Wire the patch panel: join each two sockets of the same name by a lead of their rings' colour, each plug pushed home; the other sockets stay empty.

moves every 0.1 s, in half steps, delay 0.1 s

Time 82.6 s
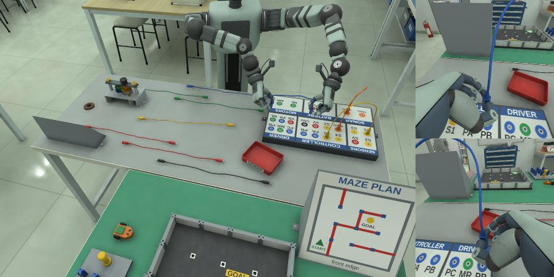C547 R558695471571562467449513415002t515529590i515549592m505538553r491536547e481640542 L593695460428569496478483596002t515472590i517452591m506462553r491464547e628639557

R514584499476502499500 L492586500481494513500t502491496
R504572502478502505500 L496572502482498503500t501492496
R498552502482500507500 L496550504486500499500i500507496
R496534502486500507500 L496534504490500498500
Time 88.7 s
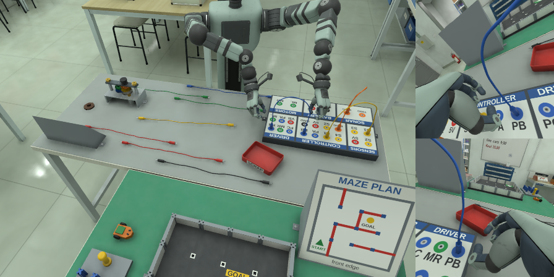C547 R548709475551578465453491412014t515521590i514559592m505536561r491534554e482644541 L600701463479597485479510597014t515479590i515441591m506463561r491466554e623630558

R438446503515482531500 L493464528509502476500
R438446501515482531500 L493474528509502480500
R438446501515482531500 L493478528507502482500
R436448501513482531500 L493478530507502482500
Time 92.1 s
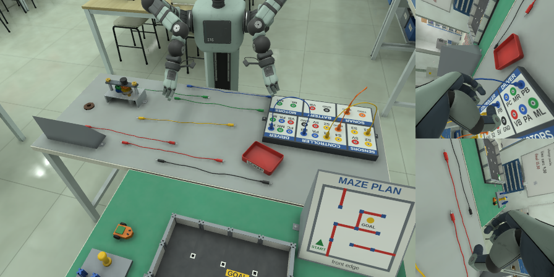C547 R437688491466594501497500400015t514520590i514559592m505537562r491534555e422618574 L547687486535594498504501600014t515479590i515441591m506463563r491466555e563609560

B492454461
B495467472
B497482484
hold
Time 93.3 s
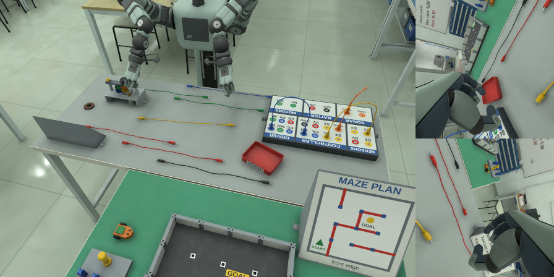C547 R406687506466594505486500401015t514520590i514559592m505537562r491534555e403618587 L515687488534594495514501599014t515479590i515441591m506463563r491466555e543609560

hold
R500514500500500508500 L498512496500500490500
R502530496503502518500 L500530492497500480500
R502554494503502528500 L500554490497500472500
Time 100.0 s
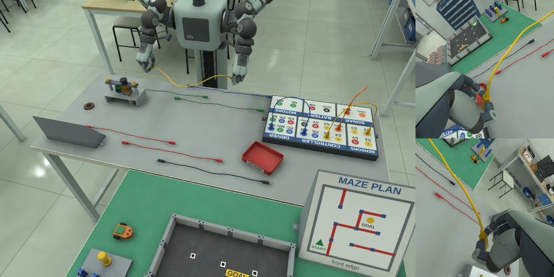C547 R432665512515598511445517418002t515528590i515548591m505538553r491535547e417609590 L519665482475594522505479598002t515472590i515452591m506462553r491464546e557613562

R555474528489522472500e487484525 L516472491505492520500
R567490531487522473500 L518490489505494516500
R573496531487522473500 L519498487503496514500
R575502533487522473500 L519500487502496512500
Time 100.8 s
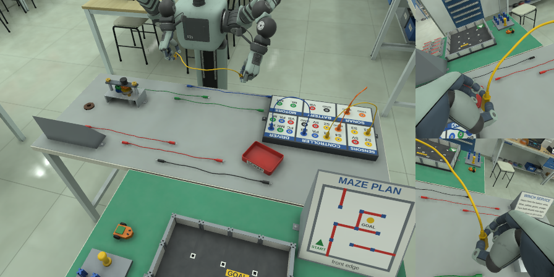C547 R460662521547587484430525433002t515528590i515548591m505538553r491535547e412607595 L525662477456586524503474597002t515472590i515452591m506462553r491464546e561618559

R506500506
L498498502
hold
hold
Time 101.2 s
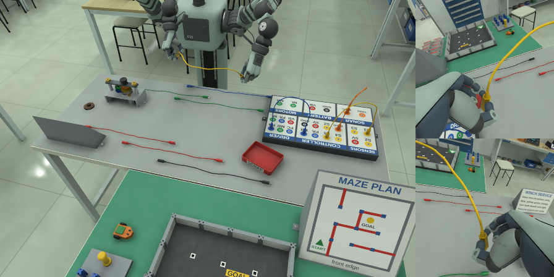C547 R461662521548586483430526434002t515528590i515548591m505538553r491535547e412607595 L526662476455586524503474597002t515472590i515452591m506462553r491464546e562618559

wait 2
B500503500
B500508500
B500514500
B500520500
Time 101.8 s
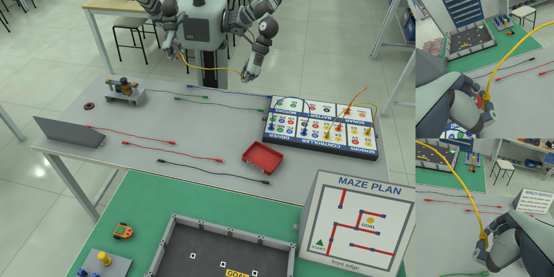C547 R461662521549586483430526434002t515528590i515548591m505538553r491535547e413607595 L526661476455586524503474597002t515472590i515452591m506462553r491464546e563618559

B500526500
B500532500
B500537500
B500542500
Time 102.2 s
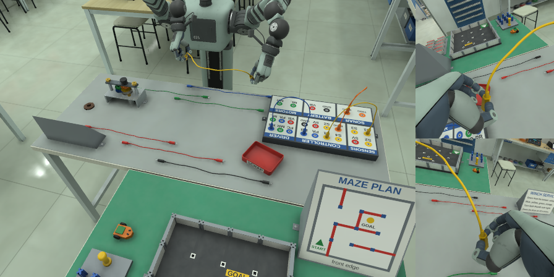C547 R473662518548586483430526433002t515528590i515548591m505538553r491535547e427607591 L538662473455586524503474597002t515472590i515452591m506462553r491464546e577618555

B500547500
B500551500
B500555500
B500558500
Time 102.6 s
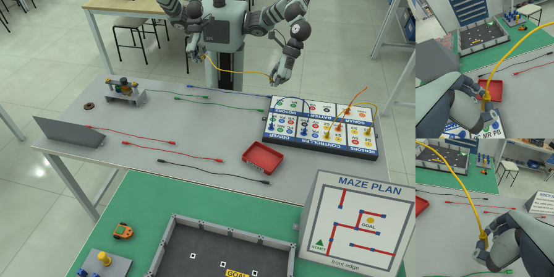C547 R490662513548586483430526433002t515528590i515548591m505538553r491535547e442607587 L555662468455586524503474597002t515472590i515452591m506462553r491464546e591618550

B500561500
B500564500
B500566500
B500566500
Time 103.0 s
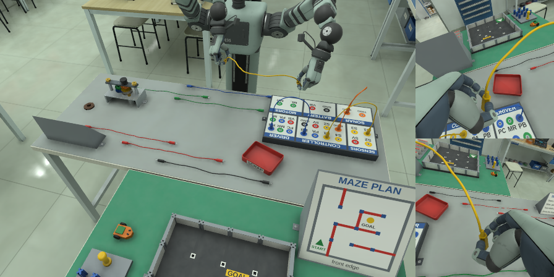C547 R518662504548586483430526434002t515528590i515548591m505538553r491535547e473607577 L583662460455586524503474597002t515472590i515452591m506462553r491464546e622618541

B500567500
B500566500
B500566499
B500565500
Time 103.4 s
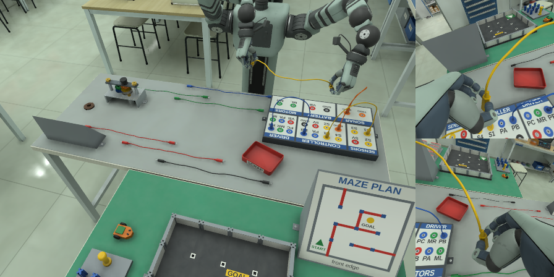C547 R542662497548586483430526434002t515528590i515548591m505538553r491535547e493607571 L607662453455586524503474597002t515472590i515452591m506462553r491464546e642618535

B500563500
B500561500
B500558500
B500555500
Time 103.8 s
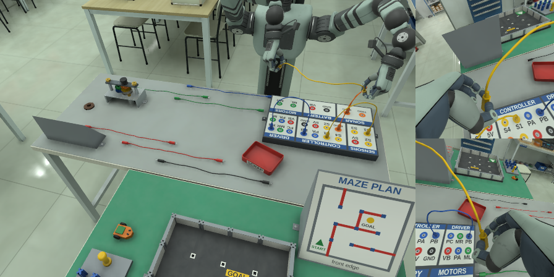C547 R567662490548586483430526434002t515528590i515548591m505538553r491535547e518607564 L632662445455586524503474597002t515472590i515452591m506462553r491464546e668618527

B500551500
B500547500
B500542500
B500537500
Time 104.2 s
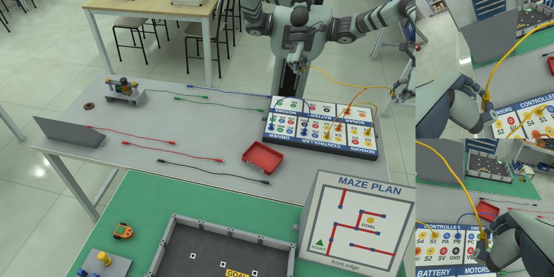C547 R590662483548586483430526434002t515528590i515548591m505538553r491535547e543607556 L655662438455586524503474597002t515472590i515452591m506462553r491464546e693618520

B500531500
B500526500
B500520500
B500514500
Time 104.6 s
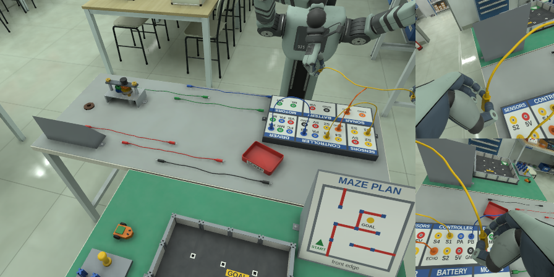C547 R601662480548586483430526434002t515528590i515548591m505538553r491535547e552607554 L666662435455586524503474597002t515472590i515452591m506462553r491464546e702618517

B500508500
hold
hold
hold
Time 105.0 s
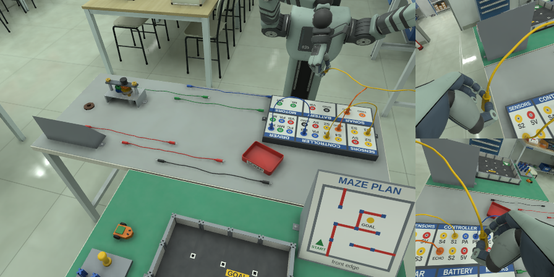C547 R605662479548586483430526434002t515528590i515548591m505538553r491535547e556607553 L670662434455586524503474597002t515472590i515452591m506462553r491464546e706618516

hold
hold
R524500489494502496500 L479498515498498506500
R543504474486504491500 L455504526497496514500
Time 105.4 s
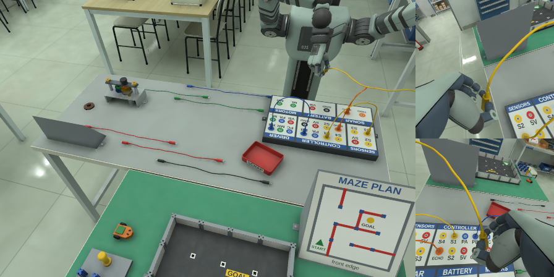C547 R605662479548586483430526434002t515528590i515548591m505538553r491535547e557607553 L670662434455586524503474597002t515472590i515452591m506462553r491464546e706618516

R549530470479506487500 L449530530495494522500
R545562474473506485500 L457562528493494528500
R533590481471506483500 L465590521491494530500t501492496i501507496
R523604485471506483500 L473602515491494532500
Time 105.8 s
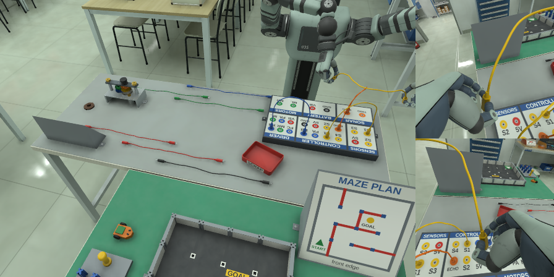C547 R615670471555577467429521433002t515528590i515548591m505538553r491535547e559613545 L660671439440578519503479598002t515472590i515452591m506462553r491464546e722629519

R518608489473506483500 L477608513493494532500
R518608491473506483500 L479608515491494532500
R516608493472504489500e528576443 L483608513487494529500t501493497i501506497
R512606496472504495500 L486608511483496523500i502507496
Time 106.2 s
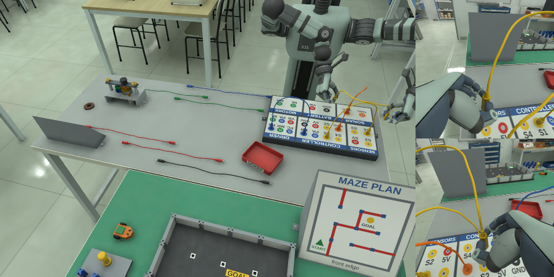C547 R620693468561563451429516432002t515528590i515548591m505538553r491535547e562626534 L655693441423563512503485599002t515472590i515452591m506462553r491464546e731647519

R508594498474502505500 L492596506479498513500t501491495i502509495
R502578500479500513500 L496580504476498507500t501489494i502510494
R500556502483500513500 L498556504480500503500t501490495i501509495
R498538504488500508500 L498536504486500501500t501494498i500506497
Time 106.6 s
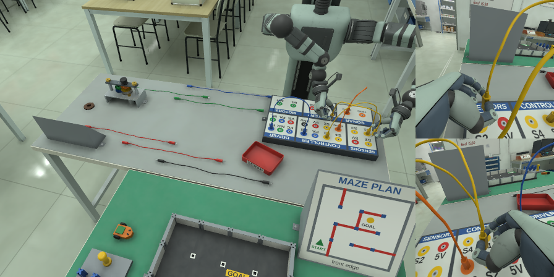C547 R621710467558557442428503431002t515528590i515548591m505538553r491535547e570636527 L653711442418557503502498600002t515472589i517452591m506462553r491464546e732655518

R498518502494500506500 L498516502492500500500
hold
hold
hold
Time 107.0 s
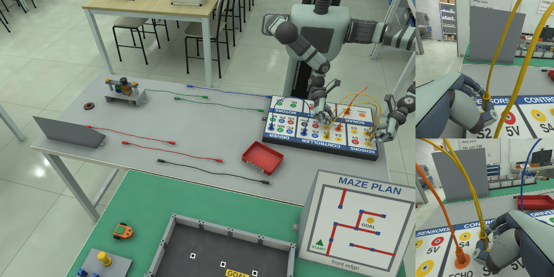C547 R621716466555557439428496431002t515528590i515548591m505538553r491535547e574641525 L653716442418557499502504600002t515472590i516452591m506462553r491464546e732658517

hold
hold
L498500502
R494506502 L500508502500500496500
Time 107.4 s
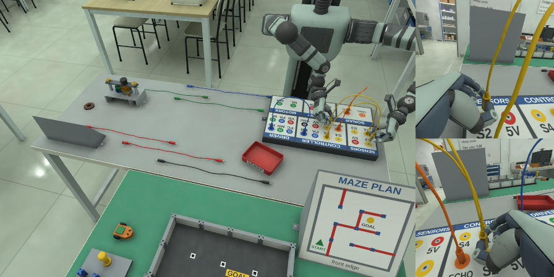C547 R621715466555557439428496431002t515528590i515548591m505538553r491535547e574641525 L653716442418557499502504600002t516472590i516452591m506462553r491464546e732658517

R492514502502500498500 L502516502500500492500
R494514504 L500516502
R496510504502500500500 L498512502
R500510504 L498508502500500498500
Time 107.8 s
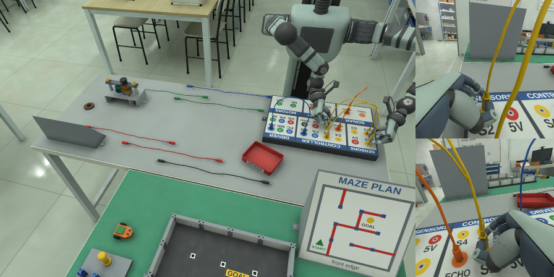C547 R620718466556557439428497431002t515528590i515548591m505538553r491535547e573642525 L654719442420560499502504600002t516472590i516452591m506462553r491464546e731658516

R500510502t501506498i502492496r500501499 L500510504
R500512502 L500512504
R498512502 L498514502
R498510502t500509497i501491495 L498512502t499491496i501508496
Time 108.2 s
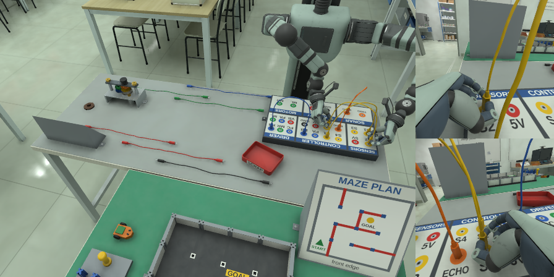C547 R620720467556557440428497431002t515528590i517548591m505538553r491536547e574643525 L654721442420560499502505600002t516472590i516452591m506462553r491464546e730658515

Rt500511496i501490494 L500510502502500500500t500490495i502509495
Rt500512494i501489492 L500508504t499488494i502511494
Rt500514493i501487491 Lt499487493i502512492
Rt501515492i503486490 Lt500486492i501514491
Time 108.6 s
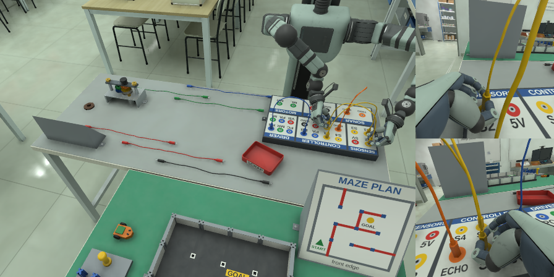C547 R620721467556557440428497431002t515528590i515548591m505538553r491536546e574644524 L654722442420560499503504600002t517472589i518452591m506462553r491464546e730658515

Rt501516492i503485490 Lt500485492
hold
hold
hold
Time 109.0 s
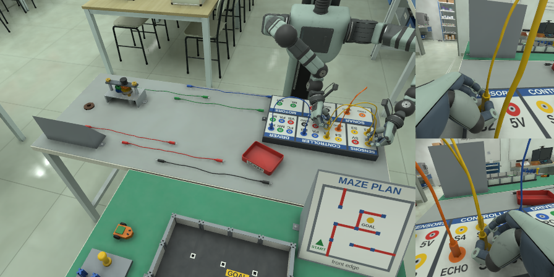C547 R620721467556557440428497431002t516528590i516548591m505538553r491536546e574644524 L654722442420560499503504600001t516471589i515452591m506462553r491464546e730659515

hold
hold
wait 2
R500504504504502510500 L502506506492498492500
R500506504509502522500e512510498 L502508508485498485500
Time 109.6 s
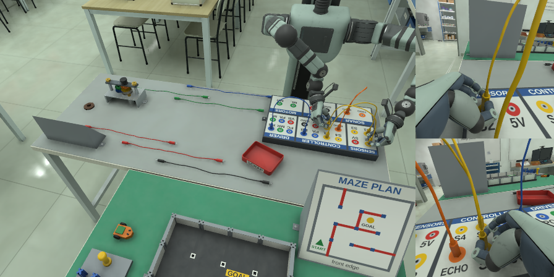C547 R620721467556557440428497431002t516528590i516548591m505538553r491536546e574644524 L654722442420560499503504600001t516471589i515452591m506462553r491464546e730659515

R502508506513502523500e504516496 L502510508489498478500
R500510504517502521500e502510498 L502512504497498476500
R498512504521502519500 L502516504501496474500
R498514504519502517500 L504518506501496474500
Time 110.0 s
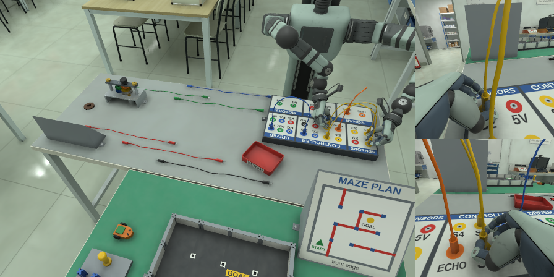C547 R620722467546569444428493432002t517528590i516548591m505538553r491536546e576645524 L654722442428569493502512599001t517471589i515452591m506462553r491464546e730657515

R500518506508500506500 L504522506502498490500
R498520506496498494500 L504526504502502506500
R498520506 L504528504502502508500t497487493i503516489
R498522504498500498500 L504526506
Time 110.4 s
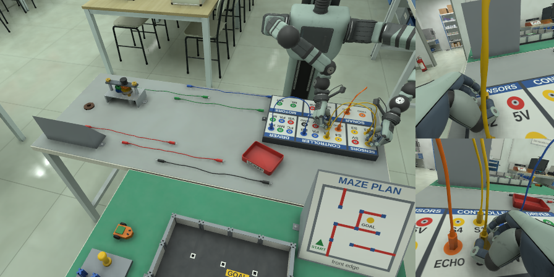C547 R620723467543574447428493431002t518529590i516548591m505538553r491536546e577645524 L654724442432573492502513599001t519470588i515452591m506462553r491464546e729656514

R498520504502500500500 L504526506
Lt498487494i503515491
hold
R498518504
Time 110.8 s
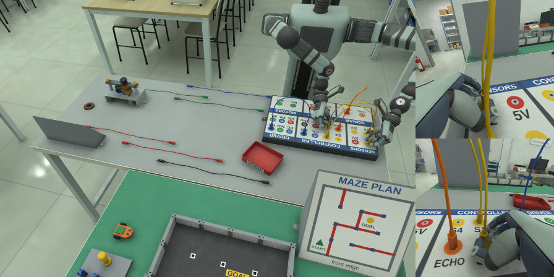C547 R620724467544572446428492431002t519529589i516548591m505538553r491536546e576646524 L654725442431572492502513599001t519470588i515452591m506462553r491464546e729657514

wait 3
L504520504
hold
L504526504
L504530504
